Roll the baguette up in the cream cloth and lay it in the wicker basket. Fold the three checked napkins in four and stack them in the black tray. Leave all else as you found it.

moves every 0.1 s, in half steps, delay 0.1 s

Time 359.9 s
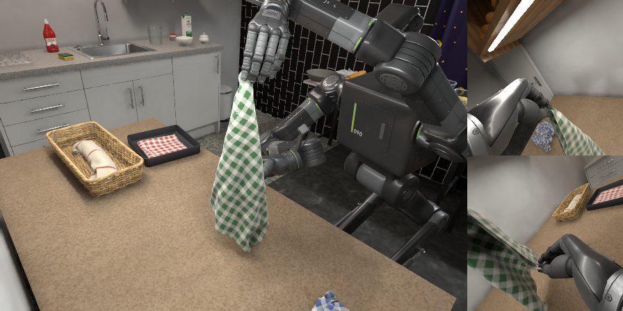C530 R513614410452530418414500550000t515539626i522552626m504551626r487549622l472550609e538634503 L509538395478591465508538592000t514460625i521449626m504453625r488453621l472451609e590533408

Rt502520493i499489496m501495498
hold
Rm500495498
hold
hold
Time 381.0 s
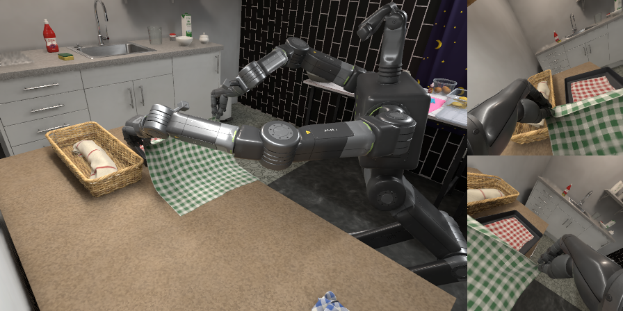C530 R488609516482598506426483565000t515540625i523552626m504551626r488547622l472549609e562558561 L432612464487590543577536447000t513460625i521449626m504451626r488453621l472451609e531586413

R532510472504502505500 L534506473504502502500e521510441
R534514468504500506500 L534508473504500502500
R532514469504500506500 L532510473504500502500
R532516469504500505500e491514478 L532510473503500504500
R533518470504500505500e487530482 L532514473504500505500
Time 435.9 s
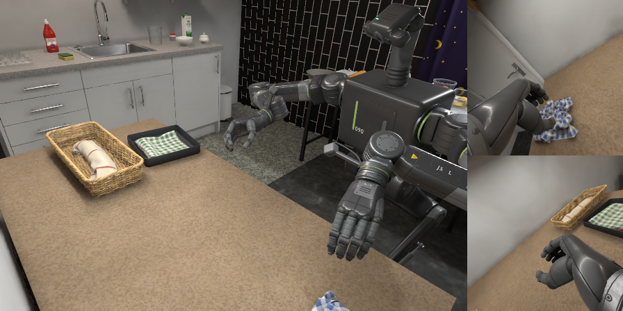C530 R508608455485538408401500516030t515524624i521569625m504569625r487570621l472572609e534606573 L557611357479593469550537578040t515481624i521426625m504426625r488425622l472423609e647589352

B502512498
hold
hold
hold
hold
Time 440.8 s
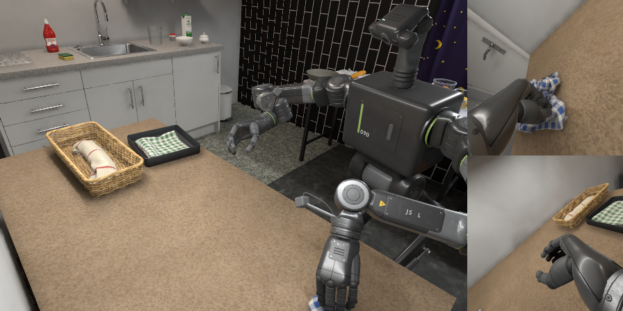C530 R510608451485537409401500517030t515524624i521569625m504569625r487570621l472572609e536606568 L554642349507598484548511587000t515459625i522449626m504451625r488452621l472448610e637598350

Li499502499
Lt501491497i499506498m501503499
Lt501487495i499509497m501504498
Lt501485495i499511496m501505498
hold
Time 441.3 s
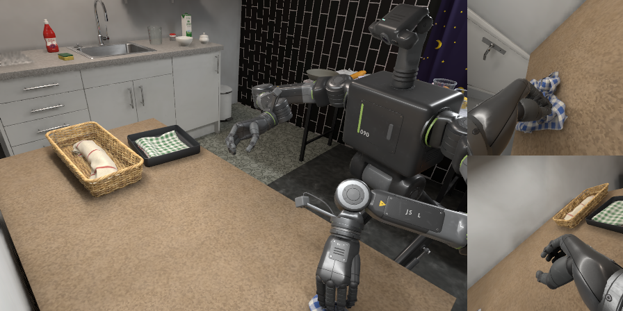C530 R510608451485537409401500517030t515524624i521569625m504569625r487570621l472572609e536606568 L554642349507598484548511587000t515457625i522449626m504452626r488453621l473451609e637598350

hold
L500494500t501485495
L500488500
L501482503
L501478503
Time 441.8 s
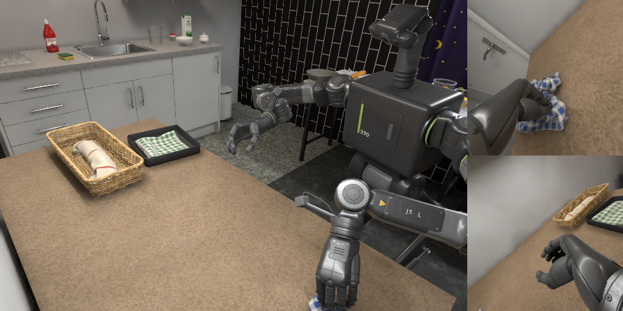C530 R510608451485537409401500517030t515524624i521569625m504569625r487570621l472572609e536606568 L554641349507598484548511587000t515456625i523450626m504452626r488453621l473451609e637597350

L501476503
L501476503
L501478503
L502482501t500500499i498500500m500497499r500496500l500496500
L500484500
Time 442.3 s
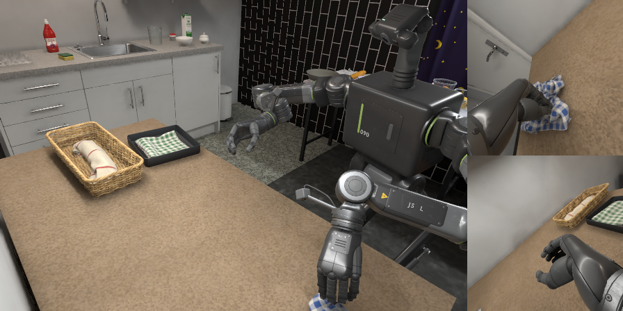C530 R510608451485537408401500517030t515524624i521569625m504569625r487570621l472572609e536606568 L554636349507598484548511587000t515456625i523450626m504452626r488453621l473451609e636596350

hold
L502492501t500497499
Lt501496499i500503499m500501500
hold
hold
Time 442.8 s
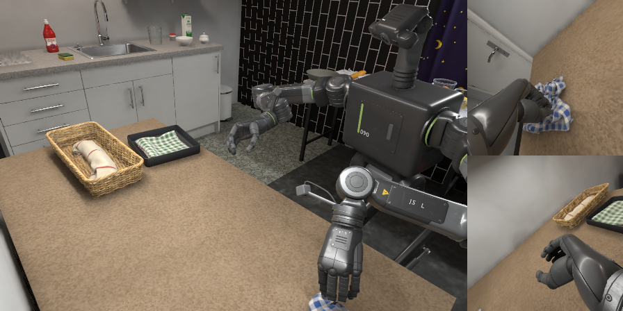C530 R509609451485537409401500517030t515524624i521569625m504569625r487570621l472572609e536606568 L554634349507598484548511587000t514458625i521448626m504449625r488449621l473447609e636595350

hold
hold
hold
hold
Lt500497499i500502499
hold
hold
hold
Lt501496499i499503499
hold
hold
hold
hold
Li500503499
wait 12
Lt500497498
hold
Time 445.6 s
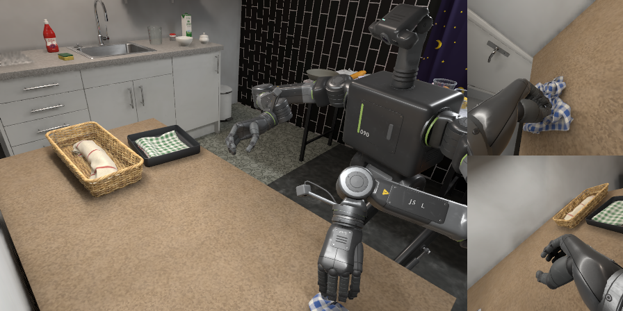C530 R510608451485537409401500517030t515524624i521569625m504569625r487570621l472572609e536606568 L554634349507598484548511587000t515457625i522448626m504450626r488449621l473447609e636595350

hold
Lt500495499m500501499
Ll500499500
L503498499502502501500t500503501i500496501m500493501r499493501l498493501
L503496499504502502500t500518501i501484502m499478503r499482501l497483501
L505496498506504501500t501525500i500479500m500477500r500478501l499478500
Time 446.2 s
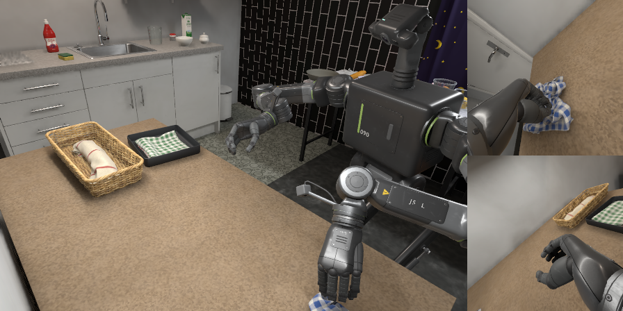C530 R509608451485537409401500517030t515524624i521569625m504569625r487570621l472572609e536606568 L554634349507598484549510587000t514458625i522447626m504448625r487447622l472445610e636595350

L505494498506506501500t501523499i499481499r501480499l501483500
L506496496506506501500i499486498m500489498r501488499l501489499
L506496496506506501500r500494499l502493499
L506498496506506501500
L505496498506506501500
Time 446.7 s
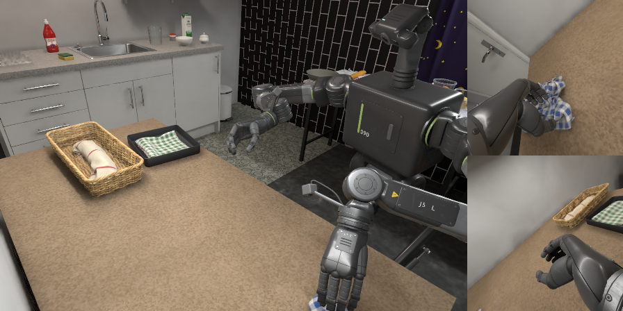C530 R510608451485537408401500517030t515524624i521569625m504569625r487570621l472572609e536606568 L555634348506599489552506585048t515485624i521422625m504422625r488421622l472420610e640595349

L505498498506506501500
L505498496506504501500
L506500496504504500500
L505502498504504502500
L505504498504504502500
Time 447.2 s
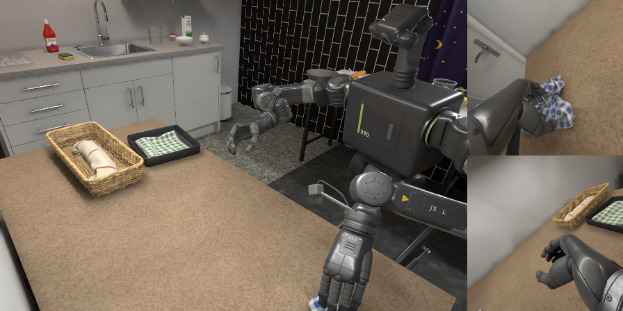C530 R510608451485537409401500517030t515524624i521569625m504569625r487570621l472572609e536606568 L555634348505600494556502583050t515486624i521421625m504421625r487420621l473418609e643595348

L504506497504504500500
L503510499504504500500e510498498
L503516499e507498499
L503520499502502501500
L502526501
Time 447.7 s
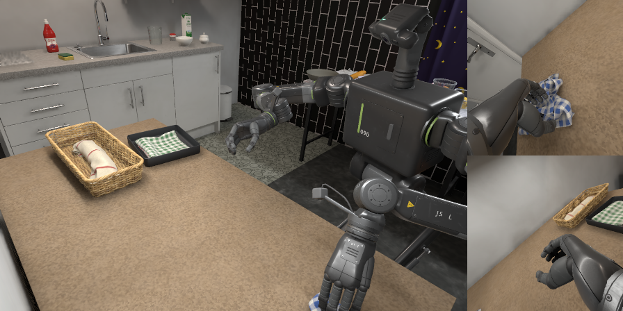C530 R510608451485537409401500517030t515524624i521569625m504569625r487570621l472572609e536606568 L556637347504600497558500581050t515486624i521421625m504421625r487420621l473418609e645594348

L502528501
L501526503
L502522501
L502518501
L502514501
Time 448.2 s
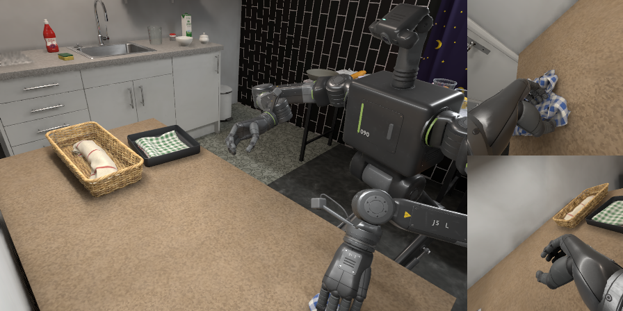C530 R510609451485537409401500517030t515524624i521569625m504569625r487570621l472572609e536606568 L556643347504600497559500581050t515486624i521421625m504421625r487420621l473418609e646597348

L502510501
L501504503
hold
hold
hold
